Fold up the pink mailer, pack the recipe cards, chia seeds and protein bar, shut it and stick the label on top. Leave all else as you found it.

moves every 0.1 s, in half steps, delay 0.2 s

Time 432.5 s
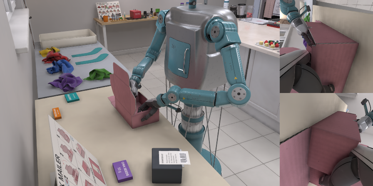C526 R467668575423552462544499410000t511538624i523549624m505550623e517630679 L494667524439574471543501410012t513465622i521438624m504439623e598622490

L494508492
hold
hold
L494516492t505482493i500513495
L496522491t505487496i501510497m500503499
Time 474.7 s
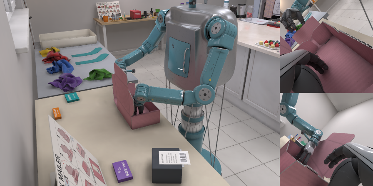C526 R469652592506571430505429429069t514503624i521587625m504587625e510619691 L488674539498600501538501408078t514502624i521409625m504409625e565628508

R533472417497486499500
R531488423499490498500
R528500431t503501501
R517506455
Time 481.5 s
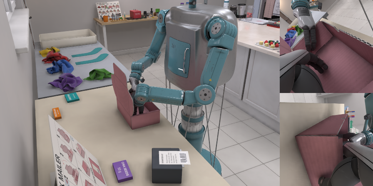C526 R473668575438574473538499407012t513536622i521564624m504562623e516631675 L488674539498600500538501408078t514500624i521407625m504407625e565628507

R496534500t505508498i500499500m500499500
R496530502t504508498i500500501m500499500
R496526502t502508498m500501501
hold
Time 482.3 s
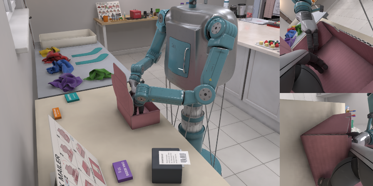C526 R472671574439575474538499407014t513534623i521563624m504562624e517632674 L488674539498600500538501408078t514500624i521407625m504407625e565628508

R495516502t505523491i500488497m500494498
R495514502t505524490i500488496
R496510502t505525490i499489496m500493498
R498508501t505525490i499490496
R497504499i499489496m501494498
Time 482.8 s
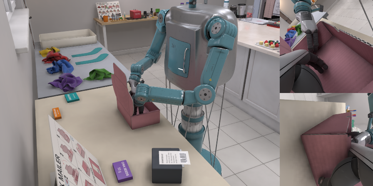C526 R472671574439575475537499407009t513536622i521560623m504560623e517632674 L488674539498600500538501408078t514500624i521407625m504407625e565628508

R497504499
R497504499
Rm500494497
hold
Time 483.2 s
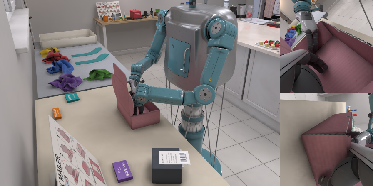C526 R472671575438575476537500407007t514537623i520559623m505559624e517632674 L488674538498600500538501408078t514500624i521407625m504407625e565628507

R497504499
R497506499t504521491i500492497m500495498
R497512499t503517494i500495499m500496499
R497522499t503513495i500497499m500497499
R497528499t503511496i500498499m500498499
R496534502t503510497i500499500m500499500
R496536502t503509498i500501500
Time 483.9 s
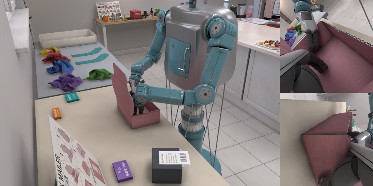C526 R472671574438575475537499407008t513536623i521559623m505559624e518632674 L488674538498600500538501408078t514500624i521407625m504407625e565628508

Rt503509498
R495536502t503509498i500501500m499500500
Rt503507498m500500499
Rt501503499m501500500
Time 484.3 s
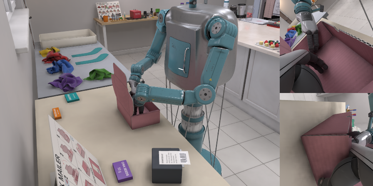C526 R473672574439576475537499407011t512534624i521560623m505559624e517632673 L488674538498600500538501408078t514500624i521407625m504406625e565628508

Rt501500500m501500500
Rt500499500i500501500m500501500
R494530505t501499500i500502500m500503500
Rt501499499i500503500
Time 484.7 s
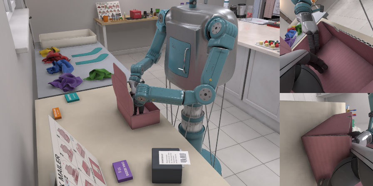C526 R473672574440576475537499407013t512531624i521560623m505559624e517632673 L488674538498600500538501408078t514500624i521407625m504406625e565628508

Rt501498499i500503500m500504500
Ri500501500
Ri500498500
Rt500499500i500498500m500502500
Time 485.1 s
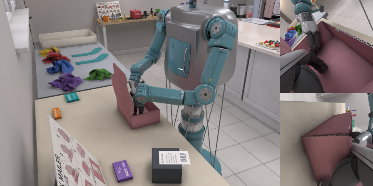C526 R473673574441577475537499407019t512529623i521564623m505563624e517632673 L488674538498600500538501408078t514499624i521406625m504406625e565628508

Rt501498501i500501501m500502501
Rt502498501i500504501m499502501
Ri500504501m499502501
Ri500503501
hold
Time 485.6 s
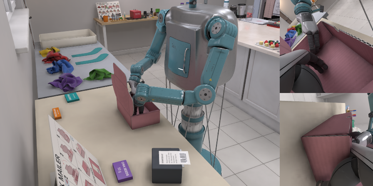C526 R473673574441577475537499407024t514527624i521565624m504566625e516632673 L488674538498600500538501408078t514499624i521406625m504406625e565628508

Rt501500500
hold
R492532508
hold
R492534508
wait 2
R492524508
R492514508t501505499i500497499m500498499
R492510506t501514497i500491498m500495499
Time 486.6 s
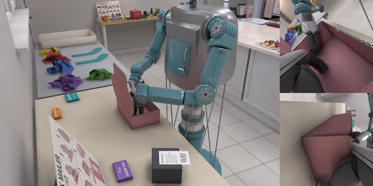C526 R473673574441577475537499407025t515527624i521567625m504567625e516632673 L488674538498600500538501408078t514499624i521406625m504406625e565628508

R492506506t502523493i500485496m501492498
R494506505t502524491i500485495m501492497
R495506502t502524490i499487495m500493497
R496506502m500495499
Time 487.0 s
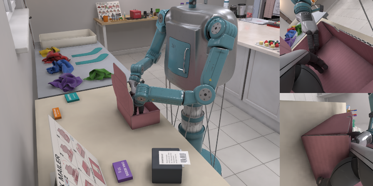C526 R472672574440576476537500407010t516534623i521558623m504561624e517632673 L488674538498600500538501408078t514499624i521406625m504406625e565628507

Rt502523491m500496500
Rt502524490i500490497
Rt502525489m500496499
Rt502526489i500489496
Rt501526489
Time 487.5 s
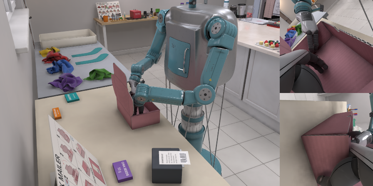C526 R472672574439575477536500407004t517536623i520555623m504556623e518632673 L488674538498600500538501408078t514499624i521406625m504406625e565628507

hold
R496512502t500521492i500492497m500497499
R496520502t500518493i500494498m500498499
R496526502t500516495i500496499m500499500
R495530502t500514495i499497499
R495532502m500500501
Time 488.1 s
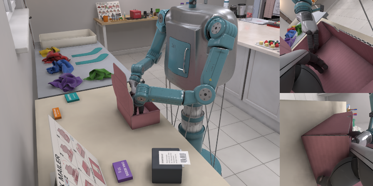C526 R472672574438575476536500407004t516535623i521554623m504555623e518632673 L488674538498600500538501408078t514499624i521406625m504406625e565628508

R495534502t501513496
Rt501512496i500498499m500501500
hold
hold
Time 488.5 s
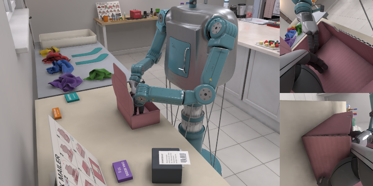C526 R473672574439576477536500407006t515534624i520554623m504556624e518632673 L488674538498600500538501408078t514499624i521406625m504406625e565628508

hold
Rt501509498i500499500
Rt500503499
Rt500499500i500501500
Ri500502500m500502500
Rt501499500i500503500m500503500
Ri500503500m500503500
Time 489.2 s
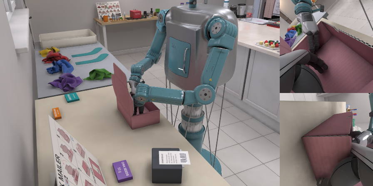C526 R473673574440576476536499407008t514532624i520554623m504556623e517632673 L488674538498600500538501408078t514499624i521406625m504406625e565628508

Rt501496500i500506501m500506501
Rt501496500i500508501m500507501
Rt501496500i500507501m500506501
Rt500499500i501506501m500504501
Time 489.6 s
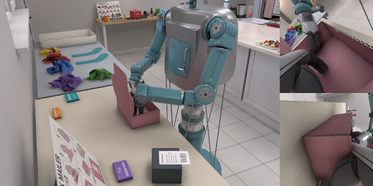C526 R473673574441576475537499407015t514529624i521558623m504560623e517632673 L488674538498600500538501408078t514499624i521406625m504406625e565628508

Ri501505501
Ri501505502
hold
Ri500505502
Ri501506501
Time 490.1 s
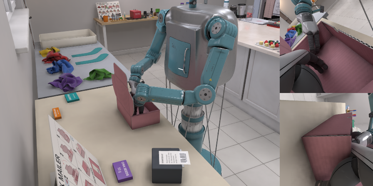C526 R473673574440576475537499407024t515526624i521565624m504567625e517632673 L488674538498600500538501408078t514499624i521406625m504406625e565628508

Ri501507501
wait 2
R496492506499500503500t500494500i501513501m500507500 L500504500t501500501i500501500e499504507
R501454506498500501500t500488500i501521500m500512500 L493474503
R509416505t500484500i500520499m500516500 L492432506
R520402511498500501500t500498500i499498499m500501500e500494511 L496398506
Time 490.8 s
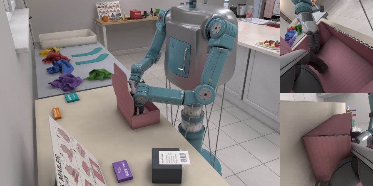C526 R473672574441577476537499407029t515525624i521571626m504569625e517632673 L488674538499600500538500408078t514499624i521407625m503406625e565628508

R512416527499508498500t500498500i499495500m500502500 L511392506i500499500
R494438544498518495500t500494500i499500500m500505500 L525402506
R475470562496528491500t500487500i500510500m500513500 L557434516
R462492572495536489500t500483500i500515500m500516500 L587468527
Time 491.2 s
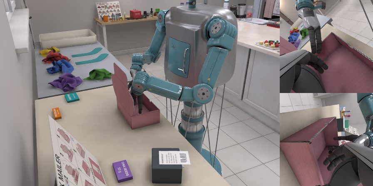C526 R475654577440577476535497406048t515516624i521581625m504578625e517631676 L488656540499600500538501408078t515499625i521407625m504406626e562626505

R454504573497538488500t501484500i500517500m500517500 L604494532
R450506570497538488500t501487500i500510500m500514500e528494525 L599502530e580522502
R448506565497538488500t500491499i500505500e524498514 L564504520
R445506559497538488500t500496499i500503499e517502503 L526504508
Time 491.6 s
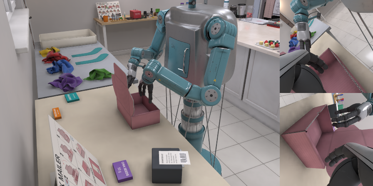C526 R468650591442580487512493401084t515498624i521597626m504596625e521628684 L504647544499600500538500408078t515499625i521406625m504406626e572628502

R439506549497538488500e505506491
R434506538496538486500e495512478
R429504527496538486500e482516464
R425504518497538488500e472518451
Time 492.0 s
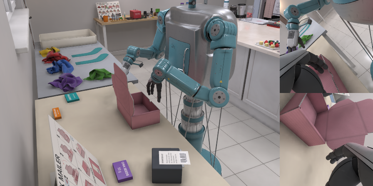C526 R457652604448585500485490402096t515490624i521604625m504604625e524628685 L512647547499600500538501408078t515499625i521406625m504406626e579629503

R418504508497536488500e462518440
R414504499497536488500e453514433
R409502492497538488500
R410502490497538488500
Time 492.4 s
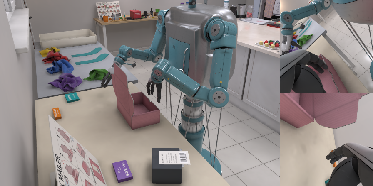C526 R442653609458590510458490410096t515490623i521604625m504604625e518631676 L512647547500600500538500408078t515499625i521406625m504406626e579629503

R409502488495538489500
R409504488495536489500
R407504487497536488500
R407504487497538488500
